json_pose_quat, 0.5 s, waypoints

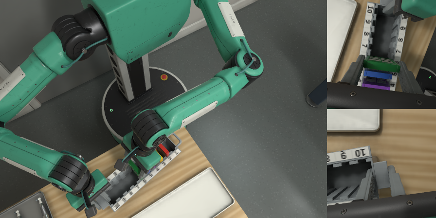R 489 -454 57, 33 4 -94, 10 -99 -1, 24. L 476 -315 131, 3 -35 -94, -99 -10 0, 59. Camera 670 -345 892, -35 26 -90, 59 81 0
{"right": {"position": [0.489, -0.454, 0.057], "rotation": [0.011, -0.985, -0.050, -0.166], "gripper": 0.024}, "left": {"position": [0.476, -0.315, 0.131], "rotation": [0.120, 0.730, -0.660, 0.131], "gripper": 0.059}}

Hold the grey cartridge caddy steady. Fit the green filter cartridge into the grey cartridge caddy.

{"right": {"gripper": 0.000}, "left": {"position": [0.476, -0.314, 0.119], "gripper": 0.049}}
